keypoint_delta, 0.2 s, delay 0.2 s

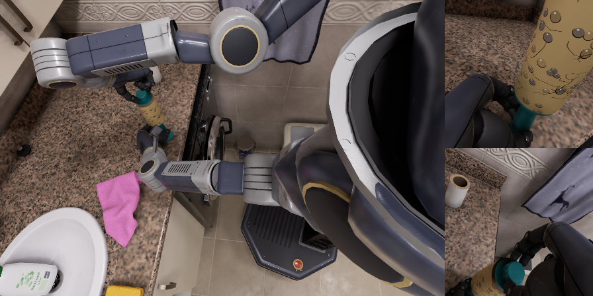R -259 480 414, 0 100 0, 47 0 88, 28, tips 15 25 124, 24 68 125, 6 68 125, -10 40 66, -21 39 60. L -258 669 412, 28 61 74, 93 0 -36, 19, tips 15 -30 124, 24 -63 125, 7 -65 125, -10 -43 56, -22 -42 51. Base. Camera 1595, -8 89 45, 100 9 0

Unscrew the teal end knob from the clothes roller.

R499503500510499517491500482t502518496i499493498m499493497r500500497l501500497 L501503500488501504515501494t500472489i497515494m499512495r500500500l500500500
